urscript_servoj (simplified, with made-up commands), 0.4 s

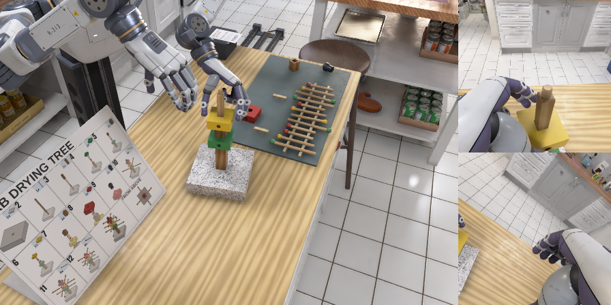R joints 101 33 -63 67 76 -89 14, 680 -207 381, -1 0 -100, 95 32 -1, 80, tips 15 -1 124, 21 95 125, 4 94 125, -12 95 122, -28 94 107. L joints 110 15 -109 90 57 -60 135, 671 -47 229, 32 -53 -79, -85 -53 0, 73, tips 15 -3 125, 24 -91 125, 7 -91 125, -10 -41 65, -22 -39 59. Torso joints 695. Base. Camera 1229 -622 882, -48 52 -70, 73 68 1
right: servoj([1.7607, 0.5683, -1.0999, 1.1730, 1.3234, -1.5456, 0.2495])
right: rq_move(42)
right: set_thumb([0.015, -0.001, 0.124])
right: set_index([0.021, 0.095, 0.125])
right: set_middle([0.004, 0.094, 0.125])
right: set_ring([-0.012, 0.095, 0.122])
right: set_little([-0.028, 0.094, 0.107])
left: servoj([1.9146, 0.2677, -1.9098, 1.5763, 0.9975, -1.0430, 2.3618])
left: rq_move(60)
left: set_thumb([0.015, -0.003, 0.125])
left: set_index([0.024, -0.091, 0.125])
left: set_middle([0.007, -0.091, 0.125])
left: set_ring([-0.010, -0.041, 0.065])
left: set_little([-0.022, -0.039, 0.059])
set_torso([0.695])
set_base([0.000, 0.000, 0.0000])

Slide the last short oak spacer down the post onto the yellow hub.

right: servoj([1.7619, 0.5665, -1.1003, 1.1716, 1.3230, -1.5464, 0.2497])
right: rq_move(41)
right: set_thumb([0.016, -0.001, 0.124])
right: set_ring([-0.012, 0.094, 0.122])
right: set_little([-0.028, 0.095, 0.107])
left: servoj([1.9770, 0.4022, -1.9144, 1.6941, 1.0316, -1.0174, 2.3031])
left: rq_move(104)
left: set_thumb([0.015, -0.013, 0.125])
left: set_index([0.024, -0.079, 0.125])
left: set_middle([0.007, -0.079, 0.125])
left: set_ring([-0.010, -0.040, 0.066])
set_base([0.000, 0.000, -0.0001])
